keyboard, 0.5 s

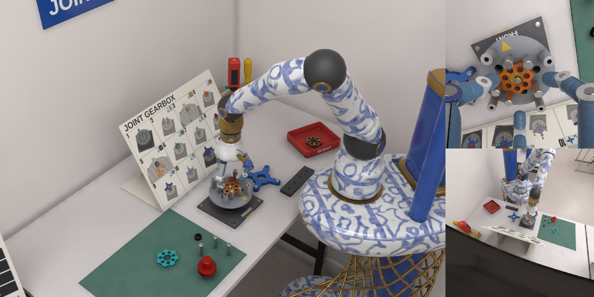R 16 1034 1169, -1 100 0, -100 -1 -3, 63, tips 0 -37 147, 35 20 147, -35 20 147. Base. Camera 1148, 0 62 78, 100 0 0

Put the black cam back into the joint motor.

> a54 s79 q2 x31 thumb 0 12 0 index -10 -5 0 middle 10 -6 0
